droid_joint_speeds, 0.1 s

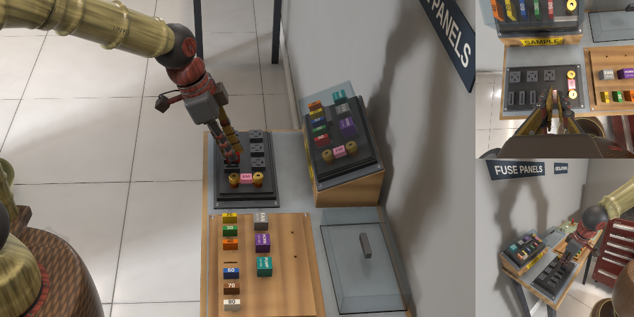R joints -46 -18 47 97 -22 39 54, 436 328 70, 36 4 -93, 13 -99 0, 8. Torso joints 89. Camera 548 -599 906, -8 73 -68, 99 10 0

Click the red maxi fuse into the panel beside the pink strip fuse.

[-0.03, -0.03, 0.02, 0.03, -0.02, -0.01, 0.05, 1.00, 0.000]
